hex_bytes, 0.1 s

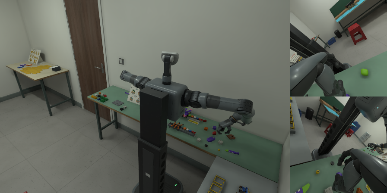R 644 964 1174, -1 100 -1, -100 -1 5, 14, tips 17 25 108, 26 67 109, 6 44 75, -13 40 66. L 22 1000 1594, 0 100 -1, 41 0 91, 23, tips 17 -19 108, 26 -74 109, 6 -44 74, -13 -41 66. Base. Camera 1889, 0 46 89, 100 0 0

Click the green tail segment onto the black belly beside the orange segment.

800800800800800800DBF8008008008008008008008008008008008008EC7C28848028009BEC17800800800800800800800800800800800800800800800
